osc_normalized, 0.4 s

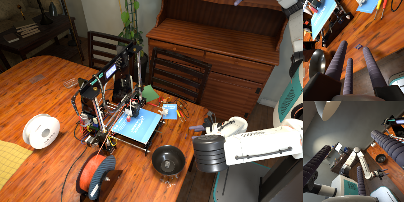R 493 -142 749, 19 98 -7, 98 -19 2, 116. L 484 122 79, 80 1 -60, -30 -86 -41, 48. Camera 406 848 1003, 30 -65 -70, -91 -42 0

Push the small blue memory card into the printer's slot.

[0.000, 0.000, 0.000, 0.000, 0.000, 0.000, -1.00, 0.034, -0.026, -0.060, -0.004, -0.012, 0.000, 0.17]
